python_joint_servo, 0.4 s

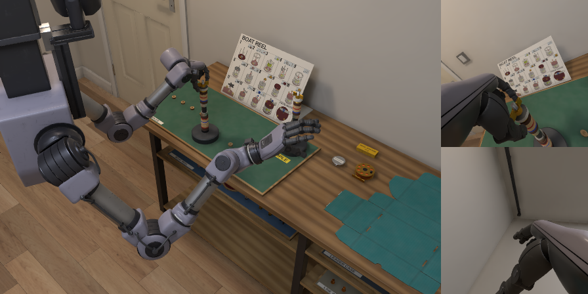R joints 26 14 111 138 30 -136, 684 -318 495, 92 -36 -18, 16 -9 98, 96, tips 15 -12 123, 26 105 124, 5 106 125, -16 106 122, -40 102 103. L joints 29 3 101 -22 -89 35, 597 356 287, 20 2 -98, -74 -66 -16, 29, tips 15 -16 124, 23 -77 126, 5 -43 74, -11 -40 66, -27 -38 59. Torso joints 491. Base. Camera 94 -1194 1369, 26 71 -66, 93 -36 -1
right.servo_j([0.451, 0.250, 1.929, 2.406, 0.527, -2.369])
right.gripper.move(0.096)
right.move_thumb(0.015, -0.012, 0.123)
right.move_index(0.026, 0.105, 0.124)
right.move_middle(0.005, 0.106, 0.125)
right.move_ring(-0.016, 0.106, 0.122)
right.move_little(-0.040, 0.102, 0.103)
left.servo_j([0.498, 0.044, 1.763, -0.384, -1.547, 0.614])
left.gripper.move(0.029)
left.move_thumb(0.015, -0.016, 0.124)
left.move_index(0.023, -0.077, 0.126)
left.move_middle(0.005, -0.043, 0.074)
left.move_ring(-0.011, -0.040, 0.066)
left.move_little(-0.027, -0.038, 0.059)
torso.move(0.491)
base.move(0.000, 0.000, 0.000)

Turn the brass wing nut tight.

right.servo_j([0.450, 0.251, 1.930, 2.408, 0.528, -2.369])
left.servo_j([0.460, -0.045, 1.831, -0.470, -1.563, 0.583])
left.gripper.move(0.030)
left.move_index(0.023, -0.078, 0.126)
left.move_little(-0.027, -0.038, 0.058)
